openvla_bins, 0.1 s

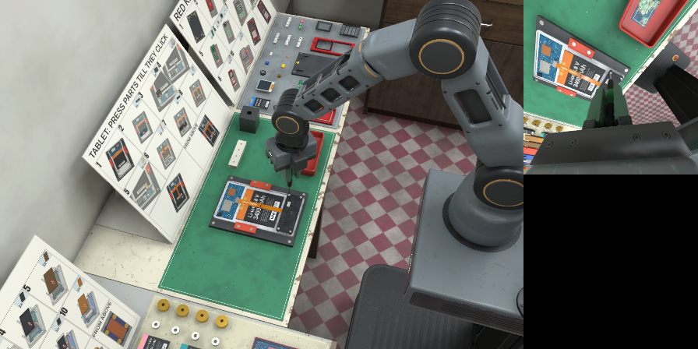R 63 -8 1268, 1 60 80, 91 -33 24, 13. Base. Camera 1121, -1 -60 -80

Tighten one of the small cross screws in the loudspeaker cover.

128 128 128 127 101 92 19 128 128 128
